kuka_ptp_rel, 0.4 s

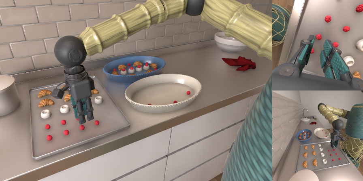R joints 107 7 75 100 105 76 -1, 616 211 65, 0 -2 -100, 100 0 0, 26. Torso joints 610. Base. Camera 107 366 475, 68 -51 -53, -60 -80 1

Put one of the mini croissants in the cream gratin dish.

PTP_REL {A1 -0.62, A2 -0.14, A3 -0.61, A4 0.11, A5 -0.70, A6 -0.66, A7 0.26}
